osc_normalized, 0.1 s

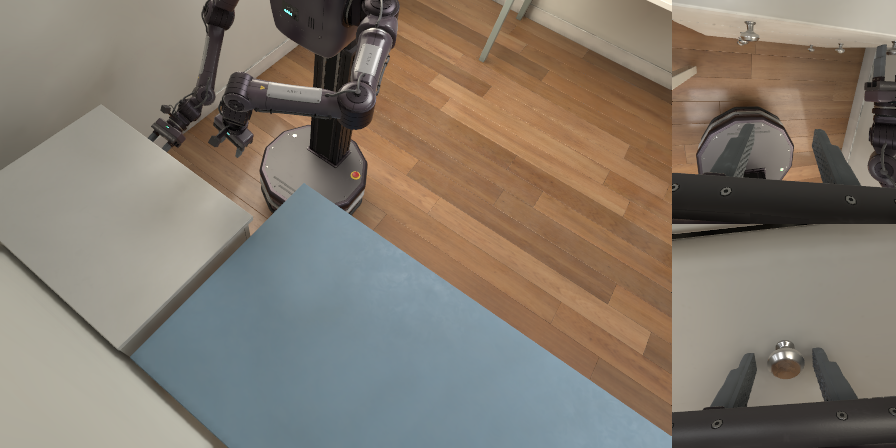R 590 -304 670, 97 -1 -26, -1 -100 0, 55. L 492 21 876, 0 -28 -96, -1 -96 28, 57. Base. Camera 1040 710 1940, -44 -23 -87, -59 80 9

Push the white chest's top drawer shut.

[-0.002, 0.000, 0.002, 0.000, 0.000, 0.000, -0.01, 0.000, 0.000, 0.000, 0.000, 0.000, 0.000, -0.04, -0.001, 0.000, -0.002]
